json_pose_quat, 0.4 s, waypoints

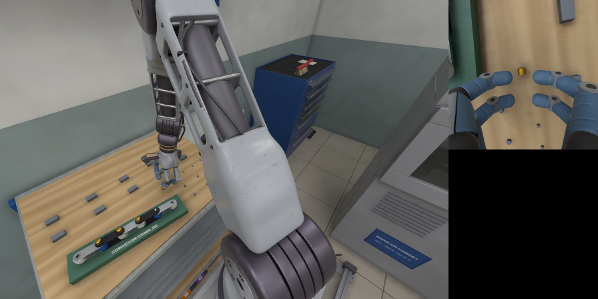R 728 -67 43, 3 28 -96, 99 -17 -1, 25, tips 18 -21 131, 18 20 131, -18 20 130, -18 -20 130. Base. Camera 242 127 604, 51 -57 -65, -74 -67 0
{"arm": {"position": [0.728, -0.067, 0.043], "rotation": [0.096, -0.757, -0.638, -0.104], "gripper": 0.025, "thumb": [0.018, -0.021, 0.131], "index": [0.018, 0.020, 0.131], "middle": [-0.018, 0.020, 0.130], "ring": [-0.018, -0.020, 0.130]}, "base": [0.000, 0.000, 0.000]}

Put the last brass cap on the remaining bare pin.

{"arm": {"position": [0.728, -0.068, 0.037], "rotation": [0.034, -0.767, -0.640, -0.039]}}
